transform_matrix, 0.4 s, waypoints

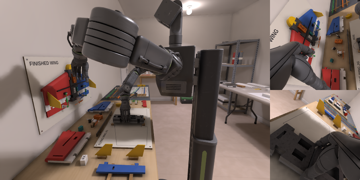R 339 -11 43, -12 -1 -99, -27 96 2, 72, tips 13 -5 105, 17 81 107, 4 79 106, -10 79 102, -23 78 91. L 442 253 342, 0 0 -100, -79 61 0, 81, tips 13 10 103, 18 -89 104, 3 -90 105, -11 -90 102, -24 -88 86. Base. Camera 12 749 426, 33 -92 -23, -94 -33 -3
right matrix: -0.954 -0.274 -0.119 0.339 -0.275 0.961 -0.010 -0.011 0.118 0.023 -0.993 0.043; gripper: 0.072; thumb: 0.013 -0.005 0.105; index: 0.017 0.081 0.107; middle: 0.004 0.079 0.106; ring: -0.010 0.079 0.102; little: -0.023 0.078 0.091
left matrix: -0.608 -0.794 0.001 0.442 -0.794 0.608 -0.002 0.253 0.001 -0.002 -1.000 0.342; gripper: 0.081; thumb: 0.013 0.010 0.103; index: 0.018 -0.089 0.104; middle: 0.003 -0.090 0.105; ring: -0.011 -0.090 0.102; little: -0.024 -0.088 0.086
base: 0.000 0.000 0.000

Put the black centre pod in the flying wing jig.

right matrix: -0.953 -0.273 -0.132 0.335 -0.274 0.962 -0.014 -0.012 0.131 0.023 -0.991 0.039; gripper: 0.058; thumb: 0.013 -0.001 0.106; index: 0.017 0.081 0.106; middle: 0.004 0.077 0.106
left matrix: -0.608 -0.794 -0.001 0.442 -0.794 0.608 -0.001 0.253 0.001 0.000 -1.000 0.342
